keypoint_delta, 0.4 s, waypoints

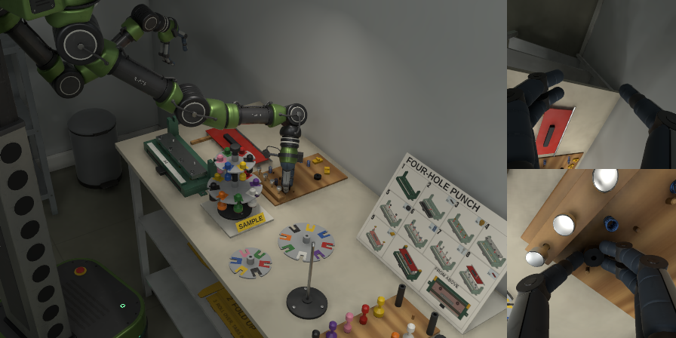R 137 1210 1592, 0 100 0, 14 0 99, 18, tips 0 -17 146, 12 18 147, -12 18 147. L -264 1003 2122, 23 94 25, 59 -34 73, 66, tips 0 43 146, 12 -40 147, -12 -41 147. Base. Camera 2038, 1 58 81, 100 -2 0

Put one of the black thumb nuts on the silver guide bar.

R499501500504500516499500484t500507496i500494497m500494497 L502500500500500503493501497t500500500i500500500m500500500 B500500500
